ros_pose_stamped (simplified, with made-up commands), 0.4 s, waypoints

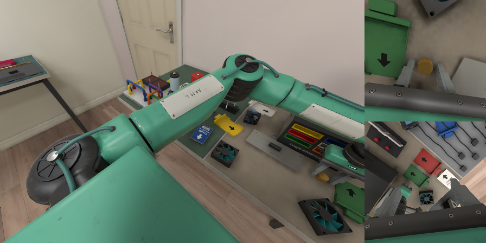R 583 -348 283, 0 0 -100, -64 -77 0, 96. L 577 -173 15, 0 0 -100, -7 100 0, 41. Base. Camera 115 53 474, 51 48 -71, 68 -73 0
right_pose: {position: {x: 0.5834, y: -0.3479, z: 0.2830}, orientation: {x: -0.940, y: 0.341, z: 0.000, w: 0.000}}
right_gripper: {position: 0.0957}
left_pose: {position: {x: 0.5775, y: -0.1734, z: 0.0154}, orientation: {x: 0.036, y: -0.999, z: -0.001, w: 0.000}}
left_gripper: {position: 0.0412}
base: {forward: 0.0000, left: 0.0000, turn_left: 0.000}

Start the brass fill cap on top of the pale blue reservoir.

left_pose: {position: {x: 0.5773, y: -0.1731, z: 0.0213}, orientation: {x: 0.040, y: -0.999, z: -0.001, w: 0.001}}
left_gripper: {position: 0.0183}
